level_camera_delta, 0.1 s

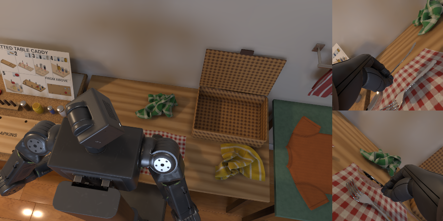R -45 1353 503, 4 97 25, 14 -25 96, 0, tips 10 40 103, 16 42 105, 3 44 105, -10 41 101, -26 42 92. L -365 1353 549, 4 97 25, -14 26 -96, 0, tips 13 -41 102, 17 -47 105, 4 -40 104, -10 -41 101, -23 -41 92. Base. Camera 1420, 1 89 45, 100 -1 0

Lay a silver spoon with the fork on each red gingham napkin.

R500501500500500500500t506517491i500488495m501496498r500499500l499499500 L500501500500501500500t502486493i500510496m500503498r500500500 B500500500
